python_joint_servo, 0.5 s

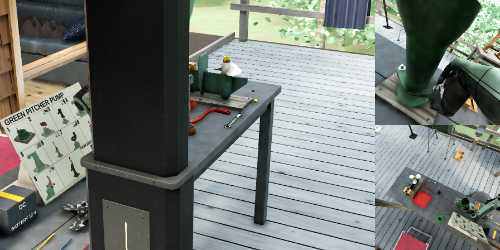R joints -64 23 52 -30 -101 153, 396 346 857, 24 3 -97, 11 -99 0, 11, tips 22 35 128, 23 78 131, 8 53 89, -13 48 79. Torso joints 843. Base. Camera -1212 -683 1761, 82 42 -38, 46 -89 1
arm.servo_j([-1.110, 0.400, 0.914, -0.522, -1.761, 2.667])
arm.gripper.move(0.011)
arm.move_thumb(0.022, 0.035, 0.128)
arm.move_index(0.023, 0.078, 0.131)
arm.move_middle(0.008, 0.053, 0.089)
arm.move_ring(-0.013, 0.048, 0.079)
torso.move(0.843)
base.move(0.000, 0.000, 0.000)

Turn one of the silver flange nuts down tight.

arm.servo_j([-1.136, 0.245, 1.148, -0.638, -1.647, 2.350])
arm.move_index(0.023, 0.078, 0.130)
